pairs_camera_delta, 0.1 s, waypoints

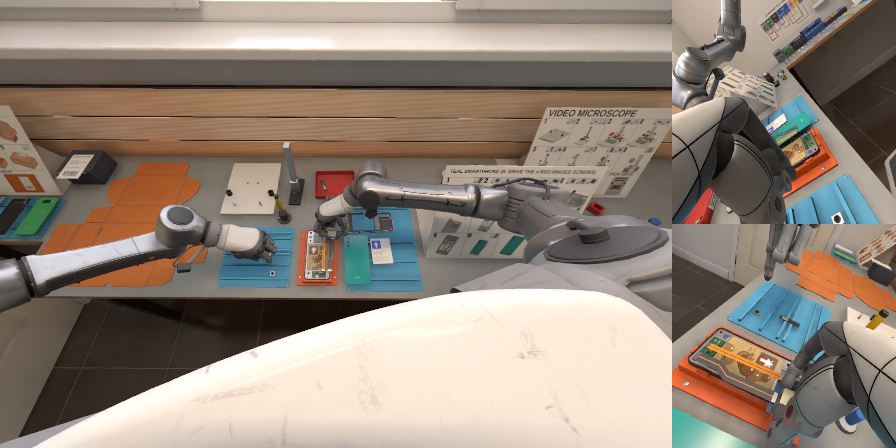R -12 37 769, 2 69 72, -100 1 2, 11, tips 17 32 123, 18 69 124, 7 48 67, -11 46 60. L -188 97 683, 31 47 83, -95 15 27, 0, tips 23 -48 87, 19 -52 134, 6 -47 80, -11 -44 71. Base. Head -18 60. Camera 743, 0 -50 -87

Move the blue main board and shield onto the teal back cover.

R: position x=+60 y=+8 z=+1 rotation rx=-0.7 ry=-0.5 rz=+0.2 grip=-11 thumb thumb_x=+1 thumb_y=+13 thumb_z=-4 index index_x=+2 index_y=-12 index_z=-5 middle middle_x=+0 middle_y=+0 middle_z=+1 ring ring_x=+0 ring_y=-1 ring_z=+1 | L: position x=+0 y=+0 z=+0 rotation rx=+0.0 ry=-0.2 rz=+0.5 thumb thumb_x=+0 thumb_y=+0 thumb_z=+0 index index_x=-1 index_y=-1 index_z=+0 middle middle_x=+0 middle_y=+0 middle_z=+0 ring ring_x=+0 ring_y=+0 ring_z=+0 | base forward=+0 left=+0 turn_left=+0.0 | head pan=+0.1 tilt=+0.0
